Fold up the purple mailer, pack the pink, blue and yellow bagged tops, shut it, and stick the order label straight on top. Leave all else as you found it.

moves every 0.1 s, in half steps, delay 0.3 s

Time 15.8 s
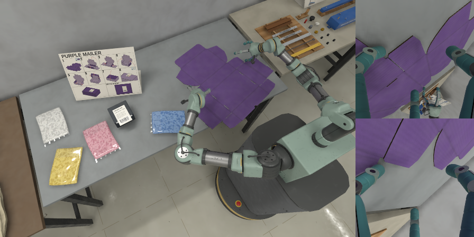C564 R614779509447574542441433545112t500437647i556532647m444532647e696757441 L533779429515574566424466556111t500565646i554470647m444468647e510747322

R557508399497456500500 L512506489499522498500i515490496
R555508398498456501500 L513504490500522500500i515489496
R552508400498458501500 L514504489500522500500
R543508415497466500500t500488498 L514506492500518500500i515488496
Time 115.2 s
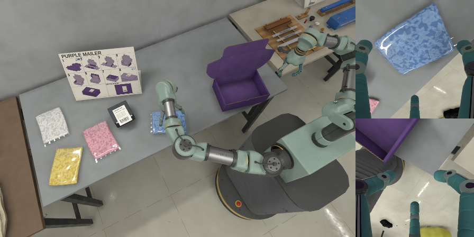C564 R653739443500600500589500545073t500456647i538522647m462522647e721700439 L487762387501600500600499503142t500582647i571459647m429459646e507712320

L502584499500498497500
L502576499
L503560498
L502542499
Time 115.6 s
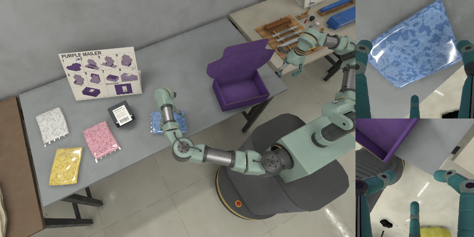C564 R653739443500600500589500545073t500456647i538522647m462522647e721700439 L487779387505600500600495505142t500582647i571459647m429459646e506722320

L502522499
hold
L503502498i499501500
Lm501500501
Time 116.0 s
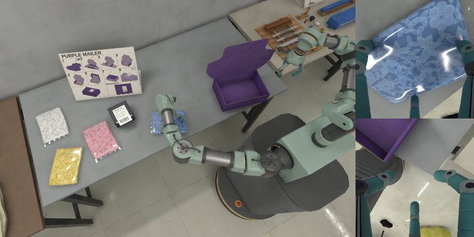C564 R653739443500600500589500545073t500456647i538522647m462522647e721700439 L487788387505600500600495505142t500582647i572458647m428459646e506726320

hold
Lm502501501
Lt500499499i499501499m501500499
Lt500493502i492505503m506503502
Lt500480506i486508505m514508505
Lt500479506i486508505m514508505
Lt500483504i485508504m515508504
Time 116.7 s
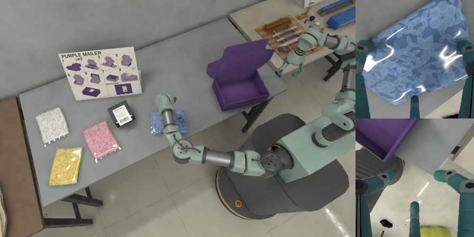C564 R653739443500600500589500545073t500456647i538522647m462522647e721700439 L487788387505600501600495505142t500580646i570459646m429459646e506726320

Li485508504m515508504
Lt500491501i485509503m515509503
Lt500491501i485509503m515509503
Lt500491500i485509502m515509502
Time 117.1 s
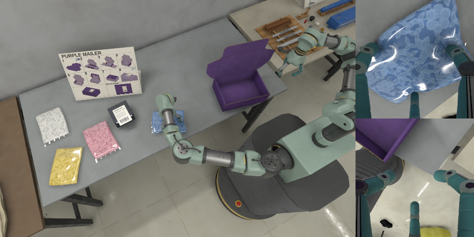C564 R654739443500600500589500545073t500456647i538522647m462522647e721700439 L487787387505600501600495505122t500565652i561464650m439464650e506726320

Lt500491500i485509502m515508502
Lt500491500i485509502m515508502
Lt500489500i485509501m515508501
Lt500489500m515508501
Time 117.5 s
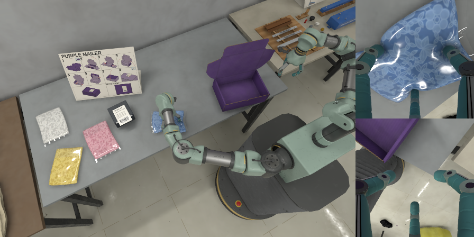C564 R654739443500600500589500545073t500456647i538522647m462522647e721700439 L487787387505600501600495505109t500560651i555468651m445468651e506726320

Lt500488499i485508501m515508501
Lt500488499i485508501m515508501
Lt500488499i485508500m515509500
Lt500488498i485509500m514509500
Lt500487498i485509500m514509500
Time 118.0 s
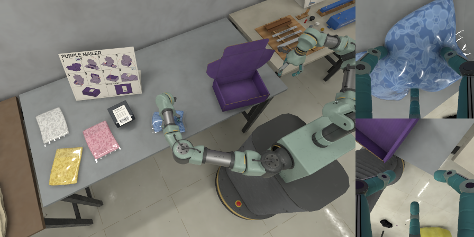C564 R653739443500600500589500545073t500456647i538522647m462522647e721700439 L487787387505600501600495505097t500555651i551471651m451471652e506726320

Lt500487497i486509499m514509499
Lt500488497i485508499m514509499
Li485508499m514509499
Li486508498m514509497
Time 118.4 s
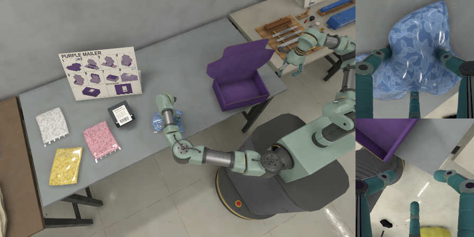C564 R653739443500600500589500545073t500456647i538522647m462522647e721700439 L487787387505600501600495505082t500547649i544474652m458475652e506726320

L502504496499500498500i486509498m514508497
Li486509498m512507497
Li486508497m511506496
Li486508497m509506497
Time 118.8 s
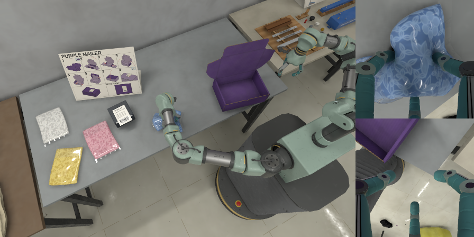C564 R653739443500600500589500545073t500456647i538522647m462522647e721700439 L487788387505600501600495505064t500541647i537478651m469482651e506726319

Li486508496m507505497
Li488507497
Lm505504498
Li493505498
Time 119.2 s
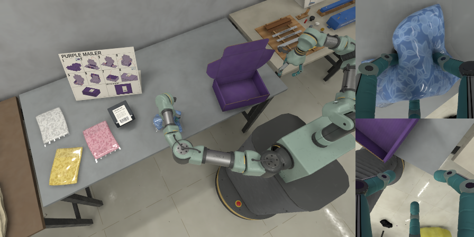C564 R653739443500600500589500545073t500456647i538522647m462522647e721700439 L487788387505600501600495505052t500541647i529483649m477486649e506726319

hold
hold
hold
hold
hold
